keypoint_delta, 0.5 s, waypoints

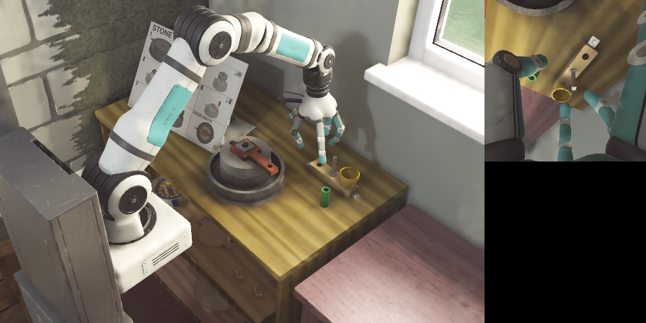R 207 1042 1295, 8 99 -7, 95 -5 32, 68, tips 0 -51 147, 113 -37 129, 22 31 147, -22 31 147, -112 -36 129. Base. Camera 1199, 0 66 76, 100 0 0

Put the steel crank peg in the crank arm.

R551528502542497492470503500t500521499i501500500m492490499r508490499l501500501 B500500500
